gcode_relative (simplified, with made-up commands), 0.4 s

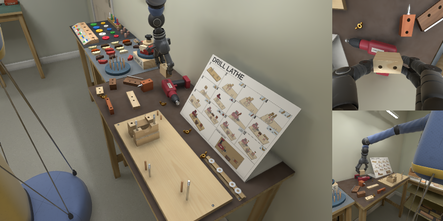R 837 -150 144, 18 -2 -98, 5 100 -1, 63, tips 0 -43 176, 15 42 178, -15 43 178. Base. Camera 244 -1098 749, 42 66 -63, 85 -53 0

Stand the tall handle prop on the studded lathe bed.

G91 G1 X-59.5 Y-74.5 Z0.3 A0.0 B0.0 C0.0 S48.3
